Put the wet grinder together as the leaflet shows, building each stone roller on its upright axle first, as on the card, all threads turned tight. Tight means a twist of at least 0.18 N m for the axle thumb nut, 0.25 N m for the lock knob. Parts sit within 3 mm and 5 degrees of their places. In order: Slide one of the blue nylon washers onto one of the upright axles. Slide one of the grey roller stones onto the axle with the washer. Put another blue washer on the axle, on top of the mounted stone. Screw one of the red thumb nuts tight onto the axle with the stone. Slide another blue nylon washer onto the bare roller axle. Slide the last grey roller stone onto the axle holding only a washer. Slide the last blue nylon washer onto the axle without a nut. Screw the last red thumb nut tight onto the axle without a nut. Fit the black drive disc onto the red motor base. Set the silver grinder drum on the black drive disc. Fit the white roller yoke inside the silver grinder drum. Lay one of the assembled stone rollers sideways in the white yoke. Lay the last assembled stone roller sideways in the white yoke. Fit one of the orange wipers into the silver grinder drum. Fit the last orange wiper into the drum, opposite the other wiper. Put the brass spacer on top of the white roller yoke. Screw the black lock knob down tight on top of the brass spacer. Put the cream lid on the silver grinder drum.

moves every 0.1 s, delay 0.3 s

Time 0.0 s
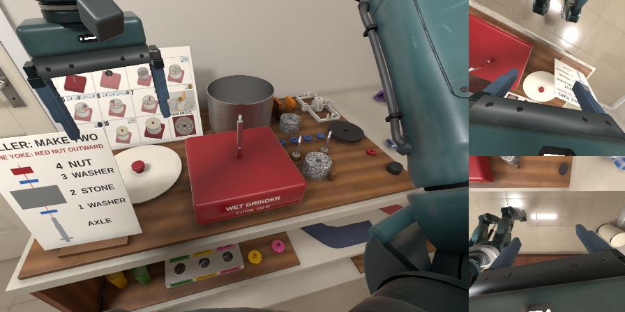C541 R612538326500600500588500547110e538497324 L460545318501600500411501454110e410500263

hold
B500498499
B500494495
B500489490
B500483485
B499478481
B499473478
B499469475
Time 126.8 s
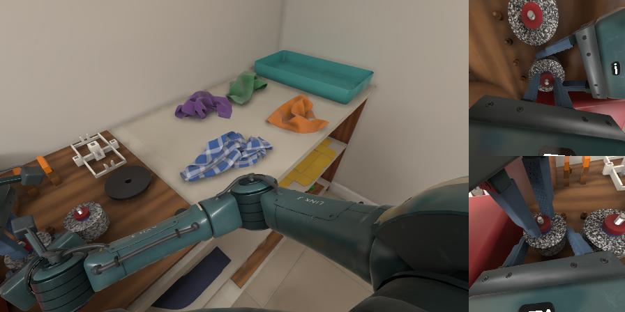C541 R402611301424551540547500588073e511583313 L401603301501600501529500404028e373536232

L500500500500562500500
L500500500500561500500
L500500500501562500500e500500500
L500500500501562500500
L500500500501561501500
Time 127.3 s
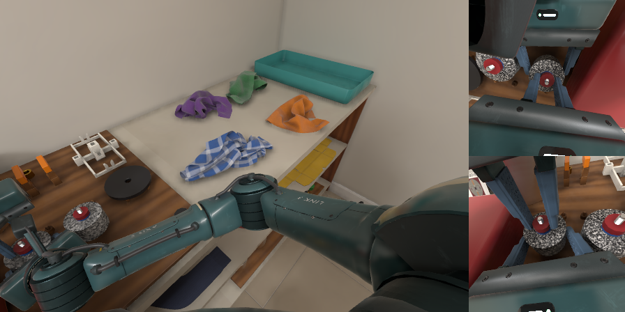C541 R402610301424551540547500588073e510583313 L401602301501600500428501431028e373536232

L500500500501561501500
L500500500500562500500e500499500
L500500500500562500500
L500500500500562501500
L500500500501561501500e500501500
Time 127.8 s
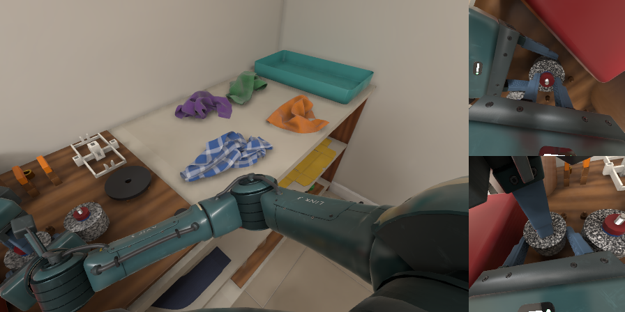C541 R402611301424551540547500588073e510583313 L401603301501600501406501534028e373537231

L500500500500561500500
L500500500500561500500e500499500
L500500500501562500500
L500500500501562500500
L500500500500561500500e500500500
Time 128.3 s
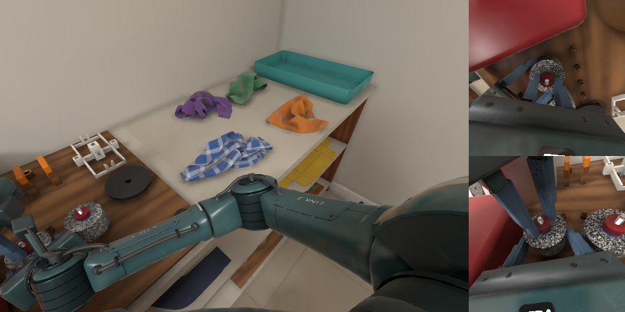C541 R402611301424551540547500588073e511583313 L401603301501600499489501599028e373538232

L500500500500561500500
L500500500501562500500
L500500500501562500500e500498499
L500500500501559500500
L500500501500543500500
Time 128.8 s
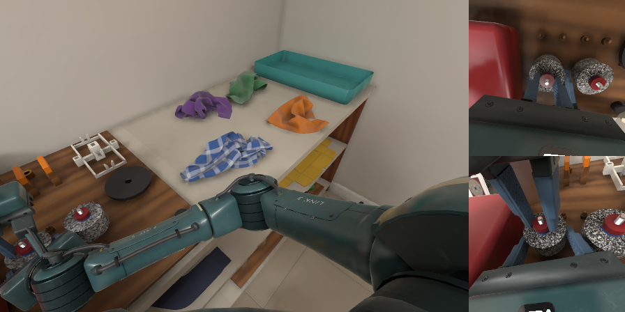C541 R402611301424552540547500588073e511583313 L401603300500600500584500554028e373538232

L500500500500526500500
L500500500500512500500
hold
hold
L500500500500500500510
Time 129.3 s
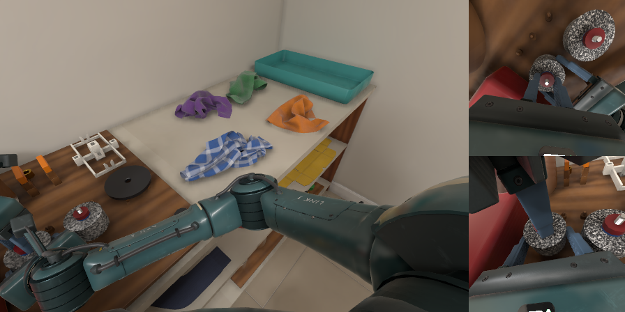C541 R402610301424552540547500588073e510583313 L401602300500600500598500479028e373537232

L500500500501500500508
hold
hold
L500500500499497500500
L500500500499483500500
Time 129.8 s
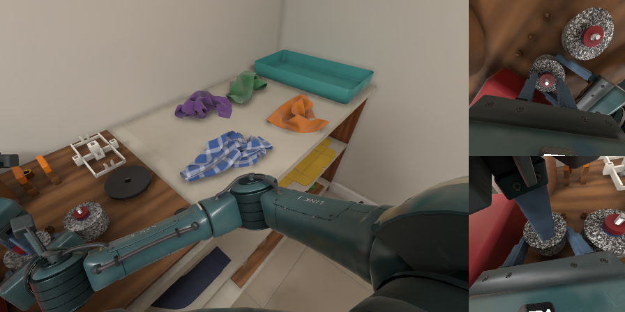C541 R402610301424551540547500588073e510583313 L401602301500600501598500478038e373537232

L500500500500467500500
L500500500500452500500e500498500
L500500500500444499500
L500500501500440499500
L500500500500438500500e500499500
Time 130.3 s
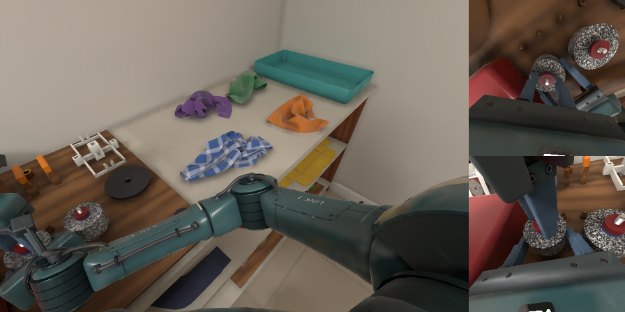C541 R402610301424551540547500588073e511583313 L401602300500600500599500511036e373538232

L500500500500438500500
L500500500500439500500
L500501500499439499500e500499500
L500500500499438499500
L500499500500438500500
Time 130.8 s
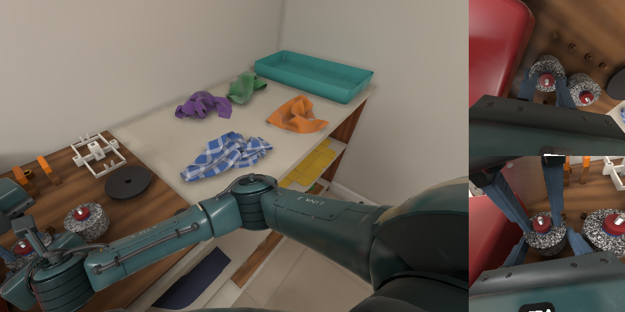C541 R402611301424551540547500588073e511583313 L401603301500600500536499593036e373538232

L500500500500439500500e500497499
L500500500500439499500
L500500500500438499500
L500500500499438499500
L500500500499439500500e500497500
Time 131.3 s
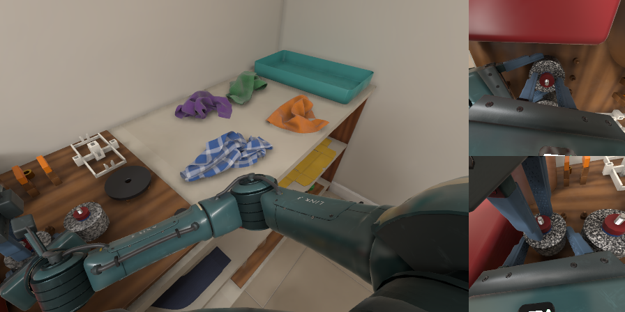C541 R402610301424551541547500588073e511583313 L401602301501600500433500574036e373537232

L500500500500439500500
L500500500500438500500
L500501500500438499500e500499500
L500500501500439499500
L501499500500439499500
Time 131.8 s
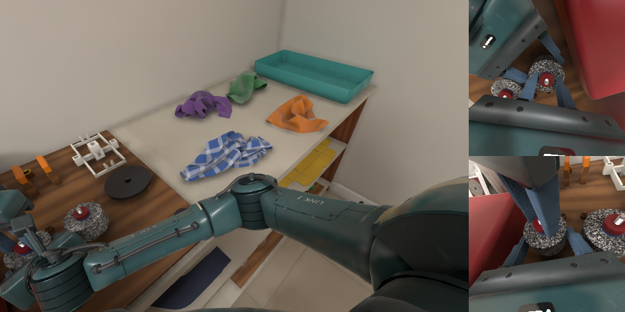C541 R402610301424551540547500588073e510583313 L401602301501600501404501472036e373536231

L500500499500439500500e500500500
L500500500500438500500
L500500501500438499500e501497502
L500500500500439499500
L500500500500442500500
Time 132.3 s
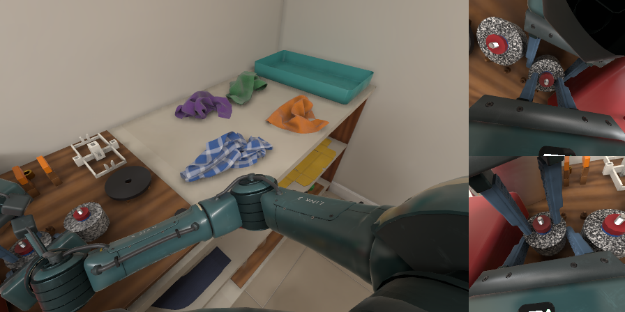C541 R402611301424552540547500588073e511583313 L401603300500600501482501402036e373537231

L500500499499456500500
L500500500500474499464
L500500500500488500500
L500500500500496500500
hold
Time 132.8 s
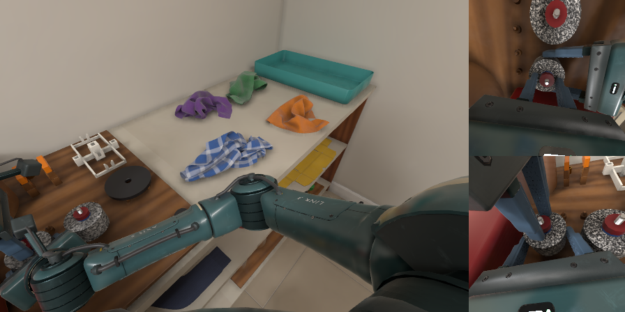C541 R402610301424551540547500588073e511583313 L401603301500600500569500428036e373536232

L500500500500503500500
L500500500500517500500e500498500
L500500500500534500500
L500500500500548500500
L500500500500556500500e500498499
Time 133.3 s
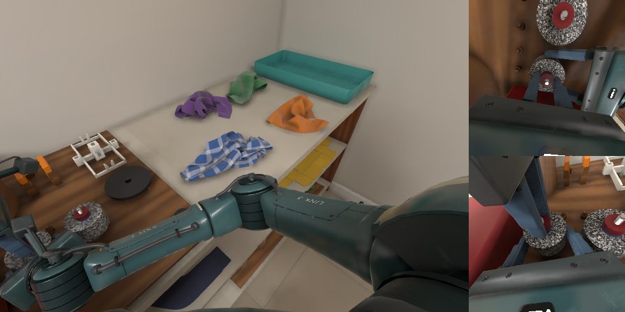C541 R402611301424551540547500588073e511583313 L401603301500600501571500430027e373536232

L500500500500560500500
L500500500500561501500
L500500500500562501500
L500500500500562500500e500499500
L500500500500561500500
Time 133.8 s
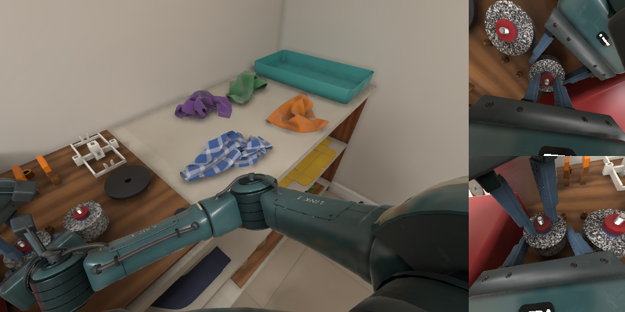C541 R402610301424551540547500588073e510583313 L401602301501600501486501401027e373535231

L500500500500561501500
L500500500501562501500e500500500
L500500500501562500500
L500500499500561500500
L500500499500562501500
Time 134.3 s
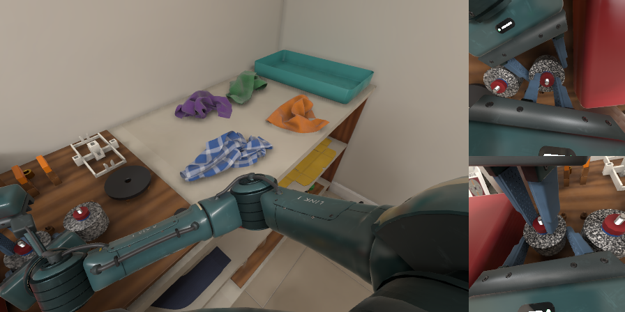C541 R402610301424551541547500588073e510583313 L401602301501600501405501469027e373536232

L500500500500562501500e500498500
L499500500500561501500
L499500500501561501500
L499500500501562501500e500500500
L499500500501562501500
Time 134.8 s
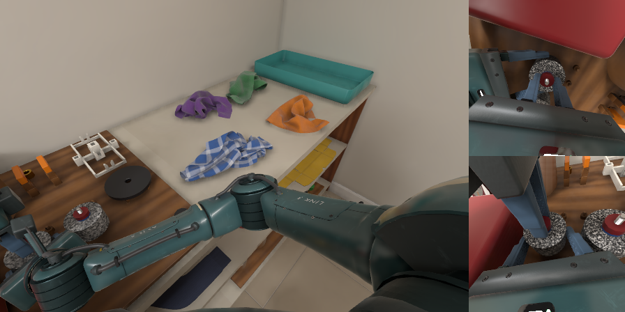C541 R402610301424551541547500588073e510583313 L401603301502600500430501572027e373537232

L499501500501561501500
L500501500501561500500e500501500
L500501500501562500500
L500501500501562500500
L500501500501562500500e500498499
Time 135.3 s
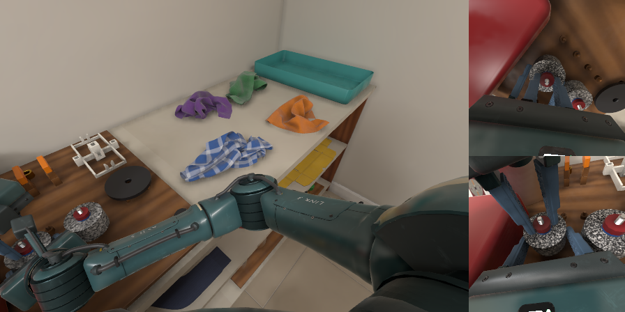C541 R402611301424551540547500588073e510583313 L401603300501600500533500594027e373538232

L500501501500561500500
L500501501500558500500
L500500500500543500500
L500500500501526500500
L500500500501512500500
